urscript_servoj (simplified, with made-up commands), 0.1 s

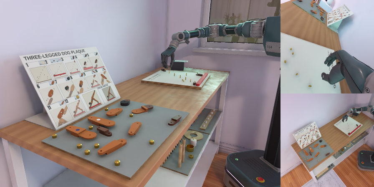R joints 82 74 -90 85 100 -47 -20, 577 -393 99, 0 0 -100, 90 43 0, 29, tips 15 24 124, 23 69 125, 7 68 125, -10 40 66, -21 39 59. Torso joints 653. Base. Camera 1138 982 368, -24 -92 -31, -97 25 0
servoj([1.4384, 1.2903, -1.5684, 1.4799, 1.7417, -0.8255, -0.3408])
rq_move(177)
set_thumb([0.015, 0.024, 0.124])
set_index([0.023, 0.069, 0.125])
set_middle([0.007, 0.068, 0.125])
set_ring([-0.010, 0.040, 0.066])
set_little([-0.021, 0.039, 0.059])
set_torso([0.653])
set_base([0.000, 0.000, 0.0000])

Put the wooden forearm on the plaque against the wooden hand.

servoj([1.4385, 1.2891, -1.5682, 1.4791, 1.7418, -0.8257, -0.3412])
rq_move(178)
set_base([0.001, 0.002, -0.0001])
